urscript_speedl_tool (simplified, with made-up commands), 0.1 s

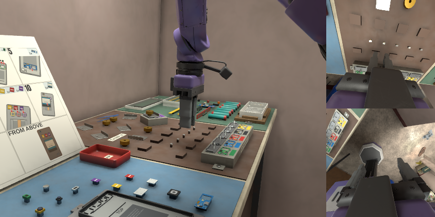R 509 -56 792, 0 100 0, 85 0 52, 94. L 69 190 727, 0 100 0, 43 0 90, 19. Base. Camera 252, 1 21 98, 100 -3 0

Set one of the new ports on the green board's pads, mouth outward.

right: speedl(in_tool([0.000, 0.000, 0.000, 0.00, 0.00, 0.00]), a=5)
right: rq_move(0)
left: speedl(in_tool([0.036, -0.055, 0.074, 0.00, 0.00, 0.00]), a=5)
left: rq_move(203)
set_base([0.000, 0.000, 0.00])
